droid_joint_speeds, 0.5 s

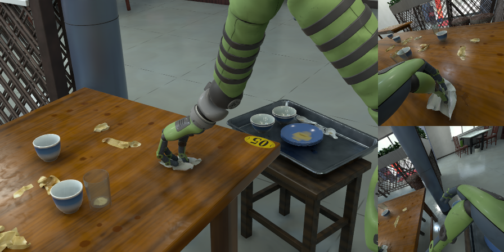R joints 16 2 4 118 52 23 -25, 597 -264 1029, 20 72 -66, 94 -34 -8, 118, tips 15 -28 141, 23 110 144, 6 110 144. L joints -5 31 -3 125 63 -34 -25, 619 239 768, 19 -21 -96, -73 -69 0, 11, tips 14 -28 146, 23 -54 144, 6 -55 144. Torso joints 345. Camera -35 1042 1407, 54 -70 -47, -81 -59 -5

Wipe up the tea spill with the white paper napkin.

[0.00, 0.00, 0.00, 0.00, 0.00, 0.00, 0.00, 0.00, 0.000, 0.000, 0.000, 0.000, 0.000, 0.000, 0.000, 0.000, 0.000, -0.03, -0.12, -0.02, 0.07, 0.07, 0.02, -0.08, 0.90, 0.000, 0.000, 0.000, 0.000, 0.000, 0.000, 0.000, 0.004, -0.003, 0.000]
